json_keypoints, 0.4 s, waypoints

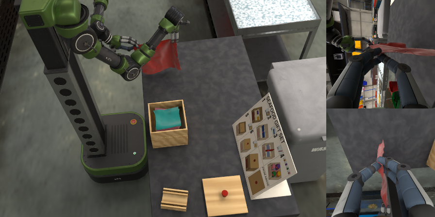R 493 113 265, 0 0 -100, 1 -100 0, 0, tips 0 -7 146, 12 1 147, -12 2 148. L 276 112 251, 96 -20 -20, -20 4 -98, 0, tips 0 1 145, 12 -6 148, -12 -3 146. Base. Camera 404 -1271 1566, -1 58 -81, 99 -8 -7
{"right": {"points": [493.0, 112.9, 384.9, 492.6, 122.9, 264.9, 492.7, 102.9, 264.9], "thumb": [0.0, -6.5, 145.7], "index": [11.5, 1.0, 146.6], "middle": [-11.5, 2.2, 147.5]}, "left": {"points": [161.2, 135.8, 275.3, 274.3, 112.1, 241.6, 278.2, 111.4, 261.2], "thumb": [0.0, 1.2, 145.2], "index": [11.5, -6.2, 148.0], "middle": [-11.5, -3.4, 146.4]}, "base": [0.0, 0.0, 0.000]}

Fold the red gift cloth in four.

{"right": {"thumb": [0.0, 8.2, 138.4], "index": [11.5, -9.9, 140.7], "middle": [-11.5, -10.6, 141.0]}, "left": {"points": [161.2, 135.8, 275.4, 274.3, 112.2, 241.7, 278.2, 111.4, 261.3], "thumb": [0.0, -12.1, 137.8], "index": [11.5, 7.4, 141.4], "middle": [-11.5, 6.5, 141.5]}, "base": [0.2, 0.0, 0.000]}
